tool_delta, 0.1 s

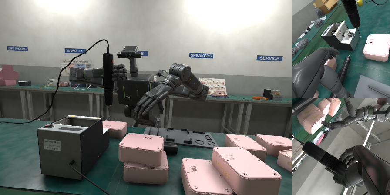R -157 24 591, -40 4 -92, 92 2 -40, 40, tips 15 20 125, 21 75 125, 4 76 126, -12 75 122, -28 72 109. L 20 169 564, -16 98 8, 79 8 61, 96, tips 15 22 118, 21 -115 119, 4 -116 120, -13 -116 117, -29 -113 96. Base. Camera 303, 1 17 98, 100 -5 0

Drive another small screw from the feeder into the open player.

R512510449500500500485t498519495i500489498m500496499r500497500 L500500500t500499500i500501500m500500500r500500500l500499499 B500500500
